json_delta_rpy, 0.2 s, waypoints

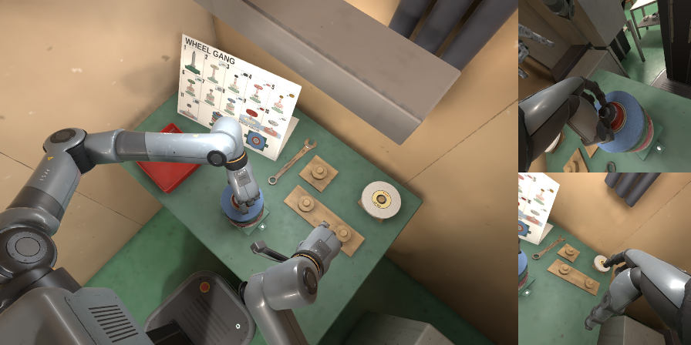R 494 -98 311, 1 0 -100, 100 0 1, 71, tips 17 -13 122, 29 105 124, 6 44 75, -13 40 66. L 476 132 188, 1 1 -100, 32 95 2, 13, tips 17 -26 108, 26 -67 109, 6 -44 75, -13 -40 66. Base. Camera 352 -91 1076, 22 26 -94, 72 -69 -2

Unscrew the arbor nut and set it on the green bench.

{"right": {"position": {"x": 0.2, "y": -0.2, "z": -0.2}, "thumb": {"thumb_x": -0.1, "thumb_y": 0.3, "thumb_z": 0.1}, "index": {"index_x": 0.1, "index_y": 0.0, "index_z": 0.0}, "middle": {"middle_x": 0.0, "middle_y": 0.0, "middle_z": -0.1}, "ring": {"ring_x": 0.1, "ring_y": 0.0, "ring_z": -0.1}}, "left": {"position": {"x": -1.1, "y": -1.9, "z": 1.8}, "rotation": {"roll": -0.1, "pitch": 0.5, "yaw": -25.5}, "grip": 0.07, "thumb": {"thumb_x": 0.0, "thumb_y": -4.5, "thumb_z": 0.0}, "index": {"index_x": 0.0, "index_y": 4.5, "index_z": 0.0}, "middle": {"middle_x": 0.0, "middle_y": 0.0, "middle_z": 0.3}, "ring": {"ring_x": -0.1, "ring_y": -0.3, "ring_z": -0.1}}}
